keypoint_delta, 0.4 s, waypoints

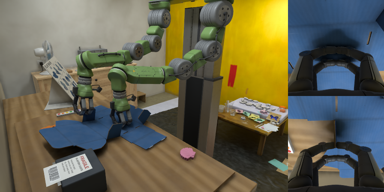R -300 376 794, -16 97 -16, 70 -1 -72, 0, tips 19 -7 130, 18 6 131, -18 5 129, -18 -5 129. L -117 434 784, -2 100 -1, 64 1 -77, 0, tips 18 7 126, 18 -6 126, -18 -6 127, -18 7 127. Base. Camera 442, -1 34 94, 100 2 0

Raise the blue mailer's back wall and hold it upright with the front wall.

R547488547466484466466484466t500515489i500476481m500477482r500523483 L504518501504500501504500501t500502503i500499503m500500502r500500502 B500500500
